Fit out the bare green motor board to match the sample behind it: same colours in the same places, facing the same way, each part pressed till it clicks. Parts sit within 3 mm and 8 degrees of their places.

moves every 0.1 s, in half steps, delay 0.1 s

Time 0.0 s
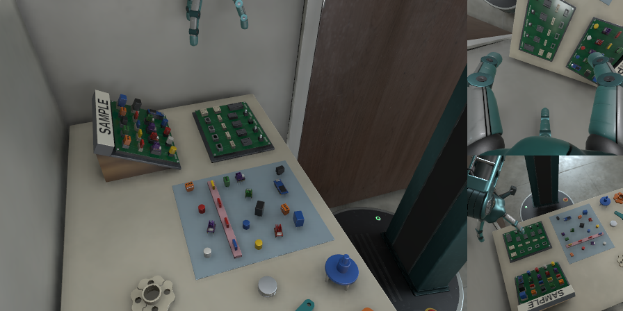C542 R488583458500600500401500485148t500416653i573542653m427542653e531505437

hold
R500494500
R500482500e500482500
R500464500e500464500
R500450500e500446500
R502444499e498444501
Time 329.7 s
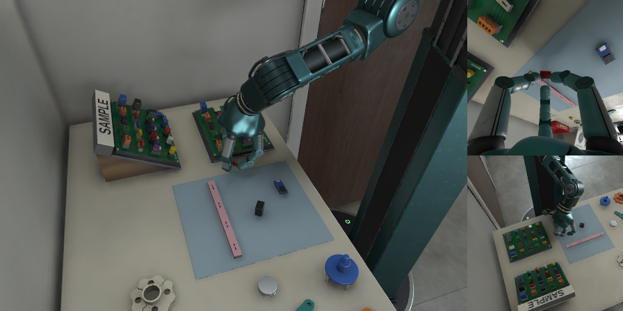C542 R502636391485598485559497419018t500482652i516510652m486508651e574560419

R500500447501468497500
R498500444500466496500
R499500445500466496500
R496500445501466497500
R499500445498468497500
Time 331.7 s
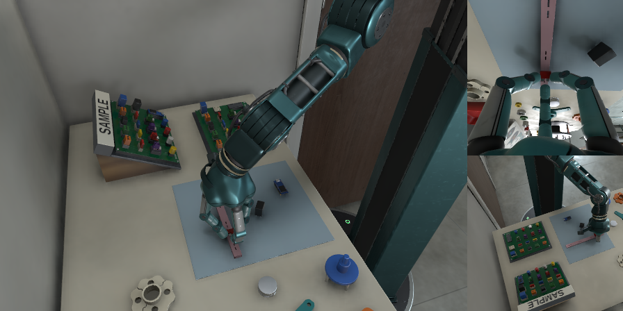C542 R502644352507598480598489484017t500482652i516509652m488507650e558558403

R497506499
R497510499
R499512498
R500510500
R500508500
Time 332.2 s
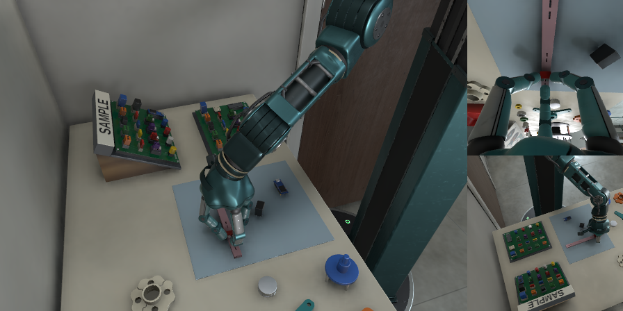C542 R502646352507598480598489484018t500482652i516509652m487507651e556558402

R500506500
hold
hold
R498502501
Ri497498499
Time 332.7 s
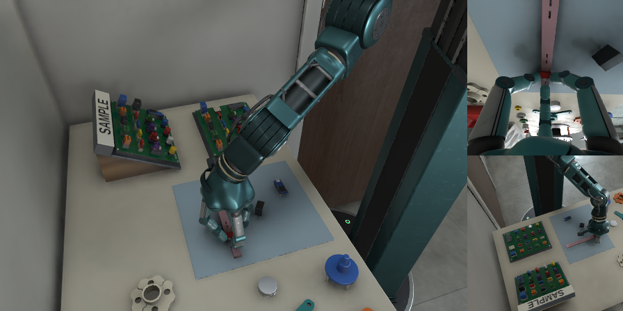C542 R502647352507598480598490484017t500482652i516509651m487507651e556557402

hold
hold
Rt500502499i499499499
Rt500499500i499500500
Ri501500500m499501500
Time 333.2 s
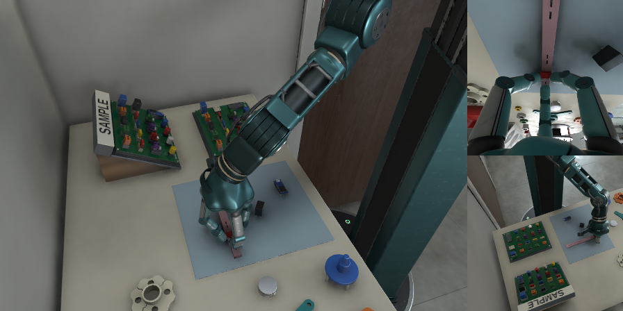C542 R502647352507598480598490484018t500481652i516509652m487507651e556557401

Rt500498500i501501500m498501500
Rt500498500i502501500m497502500
Rt500497500i503502500m497502500
Rt500497500m496502500
Rm496502501
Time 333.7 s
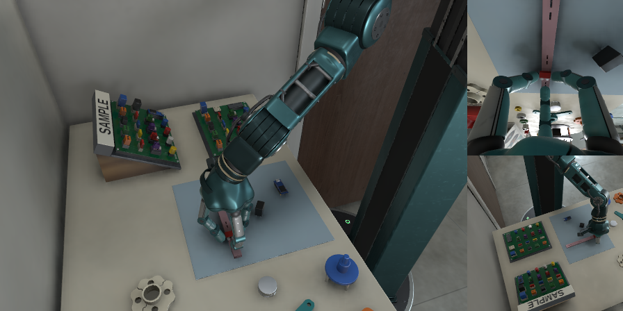C542 R502647352507598480598489484026t500477653i519511652m484509651e556557402

Rm496502502
Rt500499500i501501501
R500498500m498501501
R500494500
R500490504494500497500
R499486507481504495500
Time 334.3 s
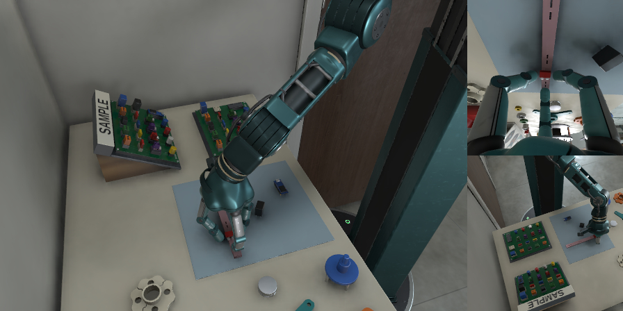C542 R502646352507598480598489484031t500476653i521512653m480512653e557558402

R497486511472506491500
R498486513468506488500
R496488509474504492500
R499494505486502496500
hold
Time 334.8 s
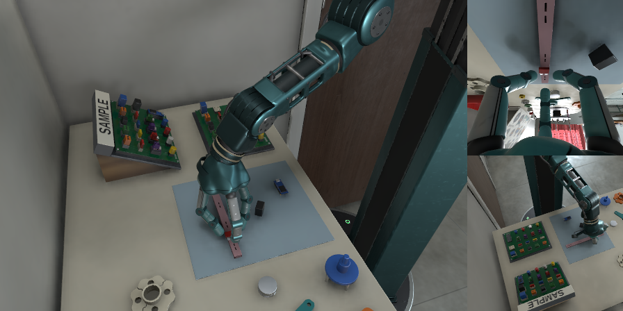C542 R501643354513590459596478483031t500476653i521512653m479512653e560559409

hold
hold
hold
R499506503484502496500
R499512505469502490500
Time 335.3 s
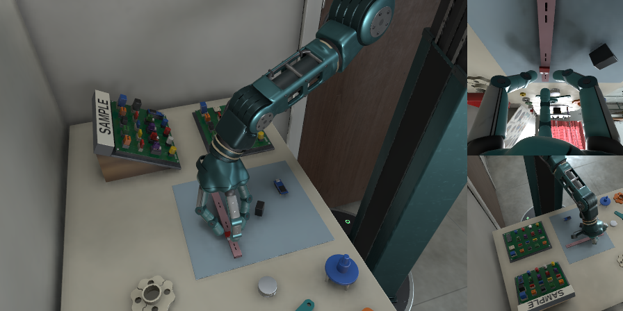C542 R501643353513590458596478484031t500476653i521512653m479512653e560559409

R498514508463502487500
R497510506464502489500
R498510504473502493500
R497510502485500497500
R498508501
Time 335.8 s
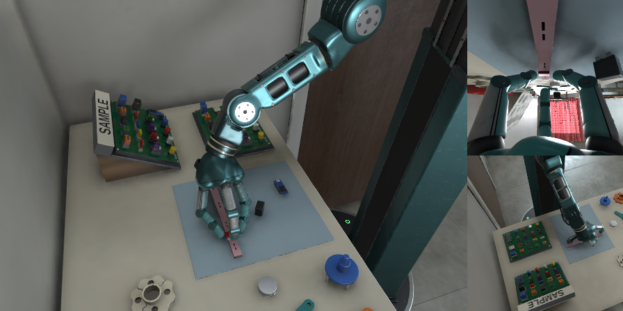C542 R501645354520573434593466490031t500476653i521512653m479512653e555558410

R501508502
hold
R502504499
hold
R502502499
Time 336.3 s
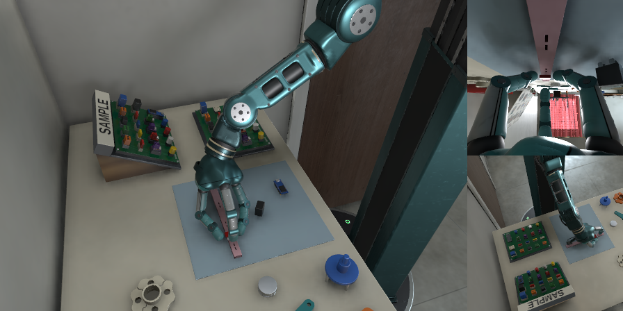C542 R501647354520572434594466491031t500477652i521512653m479512653e554558410

R502502499499500498500
hold
Rt500498501
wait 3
R503504498t500501501i497498500m503498500
Rt500504501i495497500m505497500
Rt500504500
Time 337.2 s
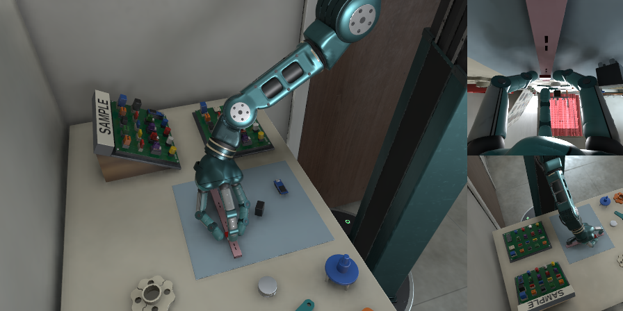C542 R501647354520572433593466491028t500478652i520511653m481511653e554558410

Rt500505500i495497500m505497500
Ri499499500m502499500
Rt500503499i495497498m504498498
Rt500506497i491495495m507496496
Rt500507496i489494494m508495495
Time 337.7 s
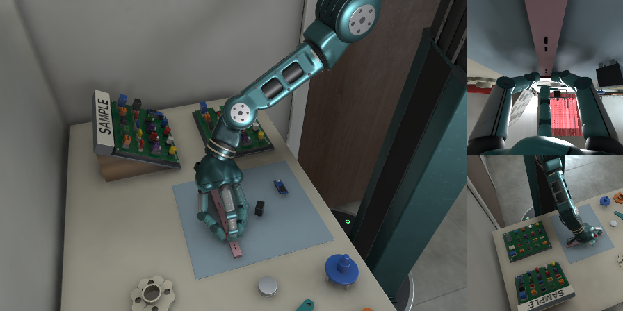C542 R501647354520572433593465491018t500482653i516509653m487508652e554558410

Rt500507497i491495495m506497497
Rt500504499i494497498m499500501
Ri496497498m497502502
Ri495497498
hold
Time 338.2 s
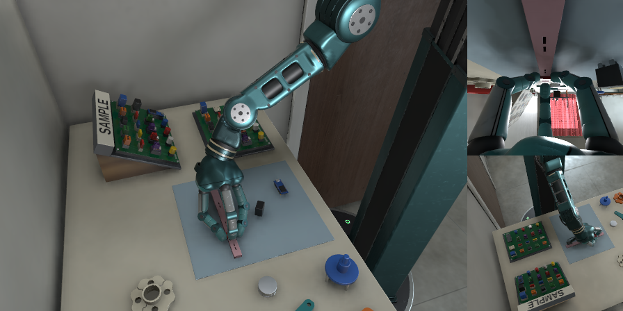C542 R501647354520572433593465491015t500482653i516509653m491505650e554558410

hold
R500498500
R500496500t500504498i493496497m501500500
R499494498i495497497m499500500
R499490498i495497498
R500486500
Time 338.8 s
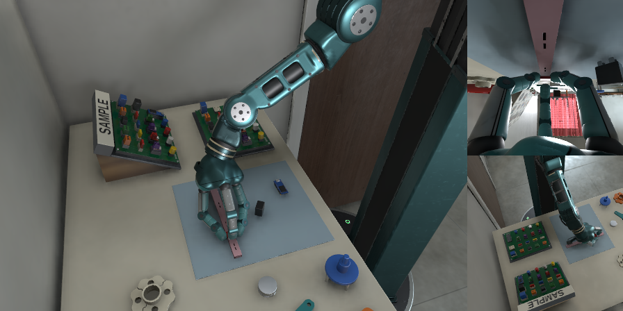C542 R501646354521572433593465491015t500482652i516509652m490506650e555558410

R500484500
R501482502
R500482500
R500486500
R500490500
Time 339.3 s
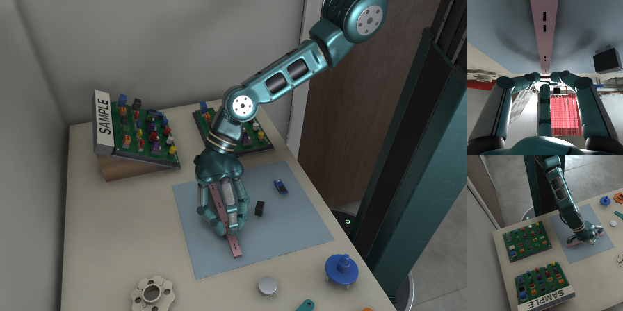C542 R501642354520572433593465491016t500482652i516509653m489506650e558559411

hold
hold
hold
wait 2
R500494509509510495500
R499488519516522491500
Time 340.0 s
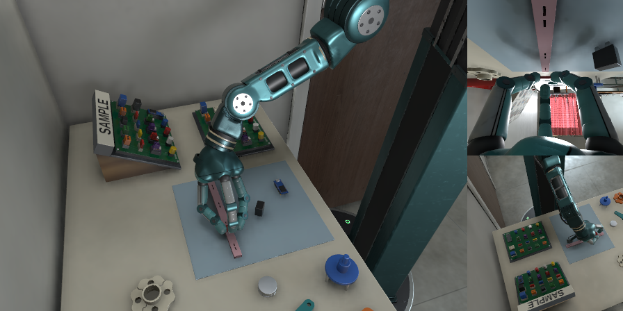C542 R501641354520572433593465491016t500482652i516509653m489506650e559559412

R497488527522528490500
R495494528522530490500i493497497m501499500
R494496526520530491500t500505498i492496496m502499499
R496498525519532489500t500506498i491496496m503498499
R496498525519532489500i490495495m503498498
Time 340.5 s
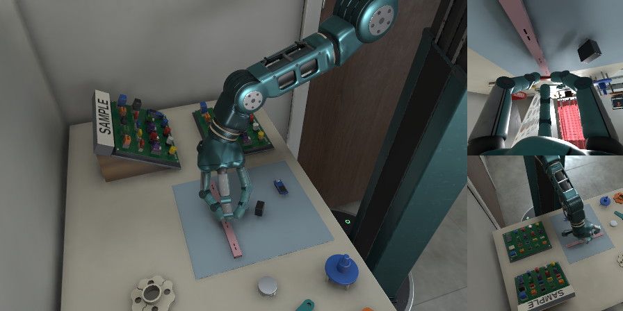C542 R500639361511581443584461461015t500482652i516509652m490506650e564560413

R497498527518532492500i491496497m502499500
R497500527517534493500t500507497i491496496m501499499
R499500526517534493500t500506497i492496496m500500501
R496498525518534495500t500505498i493497497m499501501
R494498526516534496500t500506497i492496496m499500500
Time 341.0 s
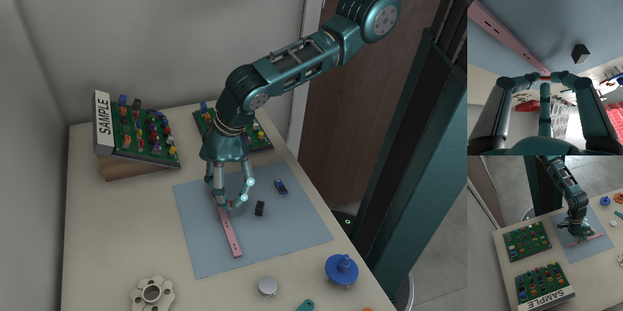C542 R499639369502589454565464433013t500482652i516509652m492504649e564560413

R496500525514534497500t500504498i495498498m497502501
R496500525514534497500i494498498m498501501
R496500525514536497500i495498498m498501501
R496500525512536498500i494498497
R499500526511536499500t500504499i494498498
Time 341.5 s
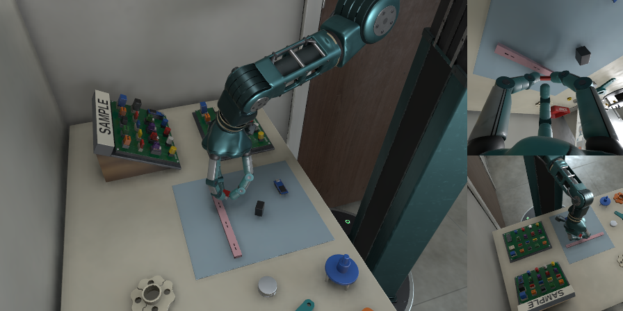C542 R498639376492594467540472412015t500482652i516509653m490506650e563560412

R498500524512536500500i494498498
R496502525510536501500i494498498
R496502525510536501500i494497497
R497504527508536502500i494498498
R498504524509536504500i494498498
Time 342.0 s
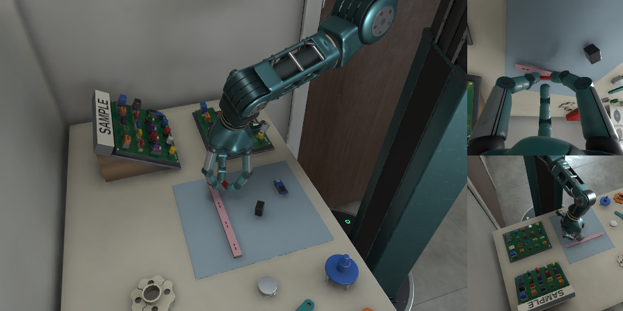C542 R496639383481596480507481402015t500482653i516509653m490506650e561559410

R499508526507536505500i495498498
R498512524507536505500i494498498
R496526518505528504500i494498497
R497536511504516502500i494498497
R500528504500508500500
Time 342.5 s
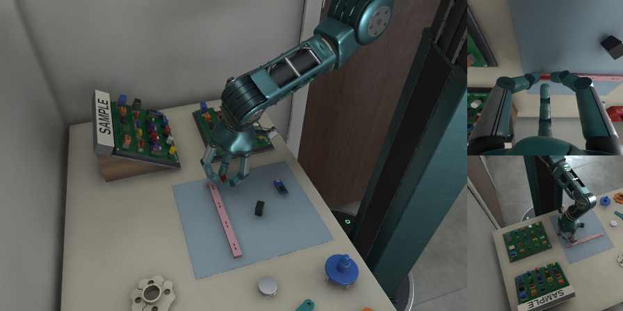C542 R496644389474596491482486403015t500482653i516509653m490506650e558559408

R500510500500502500500
hold
Rt500504498i495498498
hold
hold
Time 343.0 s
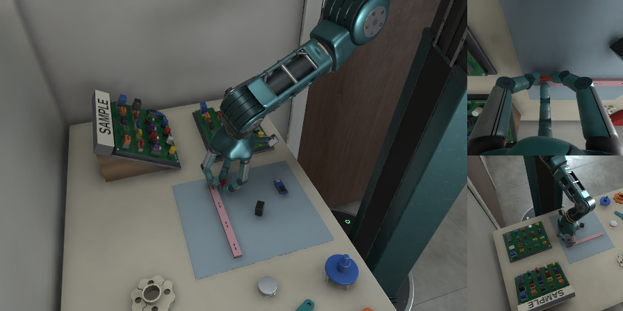C542 R496646389474596492481486403015t500482653i516509652m490506650e557559408

R497504502
R494508506
R493508504
R496506500
R495502499
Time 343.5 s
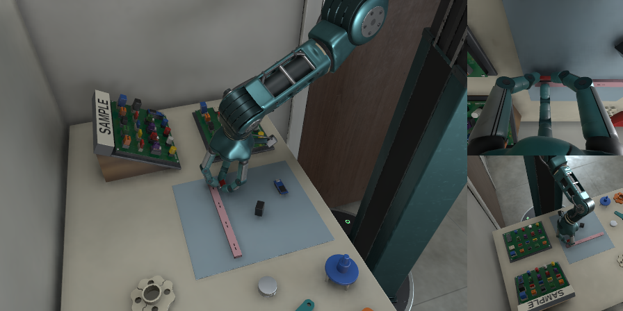C542 R495647389474596492481486403015t500482652i516509652m490506650e556558407

R495500499
R495498499
R495494499
R495492499499500503500
R495494499499500505500
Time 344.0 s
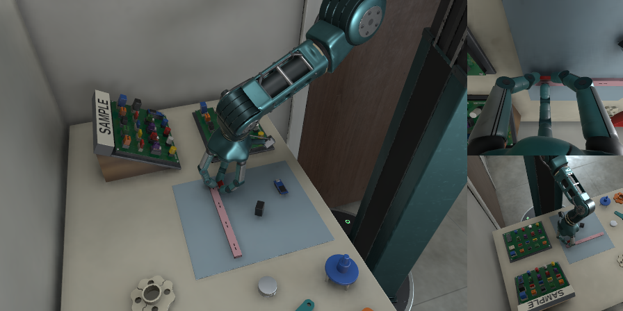C542 R493647389474596492481486403016t500482652i516509653m490506650e555558407

R495496499496500509500
R495494499495500512500i495498498
R495496499496500516500
R496498498495500519500
R496498498493500520500i495498498
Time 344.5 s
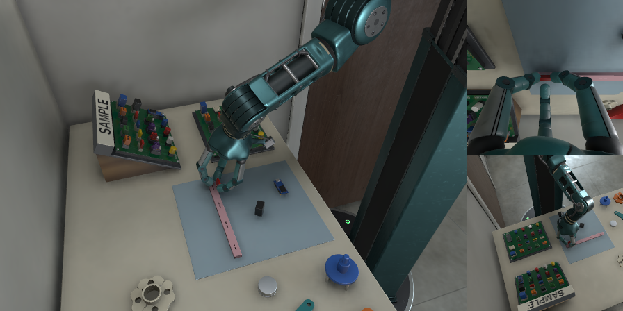C542 R492645389464593489482481403016t500482652i516509653m490506650e560559410

R498500501492500523500i495498498
R498500501492500523500i495498498
R500500500493500520500i495498498
R499502498496500516500i495498498
R499502498496500514500i494498498
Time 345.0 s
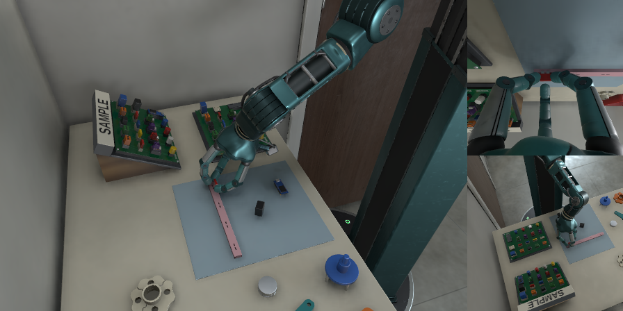C542 R491645388448584483486472405015t500482652i516509653m490506650e567560414

R500502500498500508500i495499498
R500500500i495499498
R504498502501500497500i494499498
R508496502502500492500i494499498
R506494503504500486500i494499498
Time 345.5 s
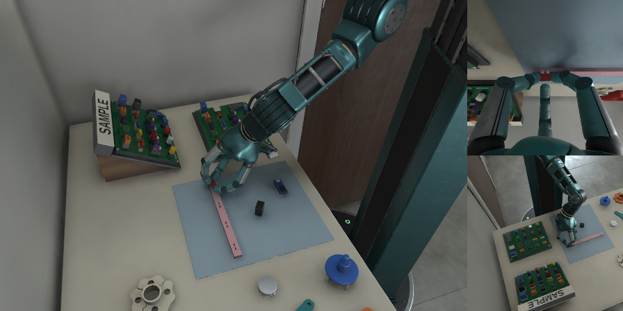C542 R491645388445582482487471405016t500482652i516510653m490506650e568560415

R503492501504500484500i494499498
R495490499506500483500i494499498
R491490496505500481500i494499498
R486494496504500484500i494499498
R485496495505500488500i494499498
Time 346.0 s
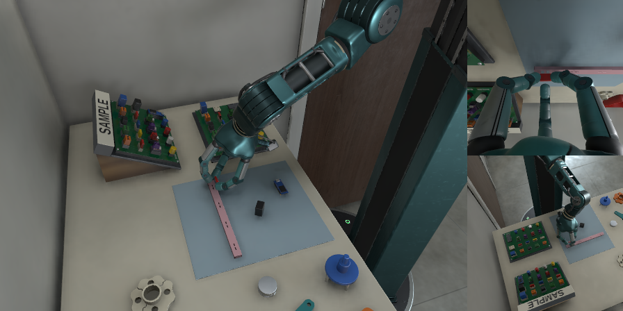C542 R491643388458590486484477404016t500482652i516510653m490506650e563560411

R489498497503500494500i494499498
Ri494499498
Ri494499498
Ri494499498
Ri494499498
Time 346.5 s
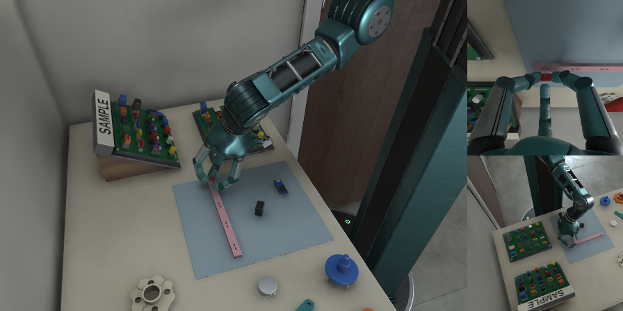C542 R490643388462591488483480404016t500482652i516510653m490506650e560559410

Ri494499498
Ri494499498
Ri494499498
R500502500499500503500i494499498
R500502500493502511500i494499498
R501504502487502521500i494499498
R504504502486502529500i494499498
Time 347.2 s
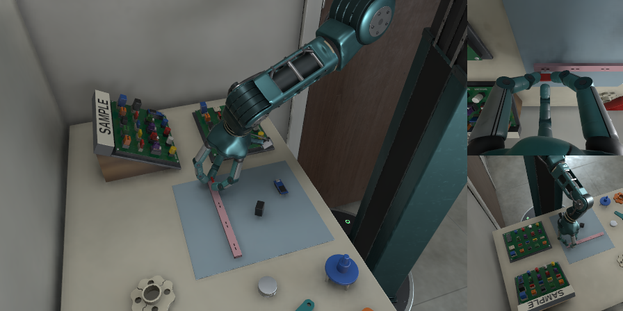C542 R489643388457589485483476404016t500482652i516510653m490506650e563560412

R504506502490502527500i494499498
R502506499494500517500i494499498
R500506500i494499498
Ri494499498
Ri494499498
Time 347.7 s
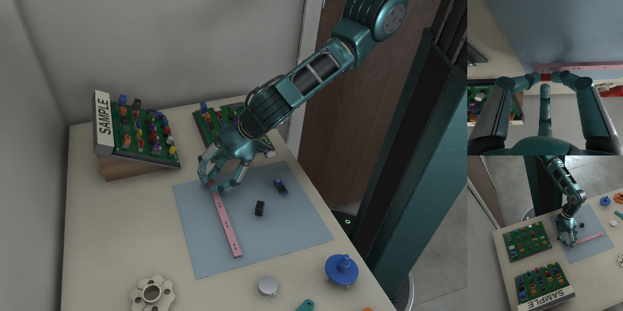C542 R489644388444580480487467406016t500482652i516510653m490506650e568560415

Ri494499498
R500500500i494499498
Ri494499498
Ri494499498
Ri494499498
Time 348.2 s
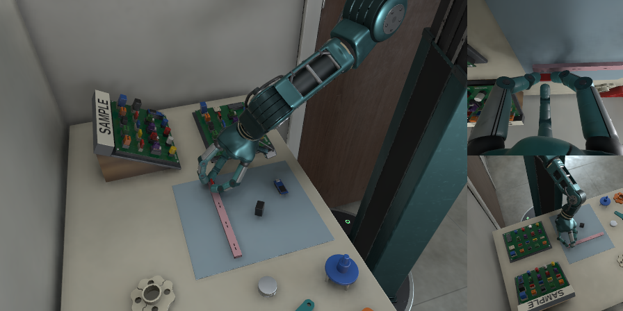C542 R489644388444580480487467406016t500482652i516510653m490506650e568560414

Rt500503499i494499498
Ri494499498
Ri494499498
R501502502i494499498
R500504500i494499498
